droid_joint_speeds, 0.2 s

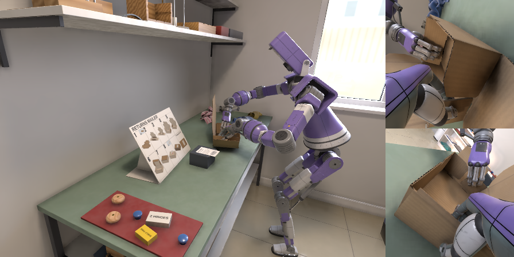R joints 92 48 -82 88 104 -52 -70, 521 -142 836, 17 1 -99, -6 100 0, 29, tips 15 28 123, 21 73 125, 4 72 125, -12 70 121. L joints 60 47 -54 113 45 -41 -45, 526 97 847, 66 5 -75, -7 100 0, 0, tips 15 -40 123, 21 -52 125, 5 -53 125, -12 -54 120. Torso joints 423. Base. Camera 431 1452 1410, 20 -92 -34, -98 -22 2

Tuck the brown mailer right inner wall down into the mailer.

[-0.14, 0.07, -0.02, 0.18, -0.26, 0.37, -0.03, 0.73, 0.000, 0.000, 0.000, 0.000, 0.000, 0.000, 0.000, 0.000, 0.000, 0.000, 0.000, 0.000, 0.00, 0.00, 0.00, -0.01, 0.01, 0.00, -0.01, 1.00, 0.000, 0.000, 0.000, 0.000, 0.000, 0.000, 0.000, 0.000, 0.000, 0.000, 0.000, 0.000, 0.000, 0.000, 0.000, 0.00]
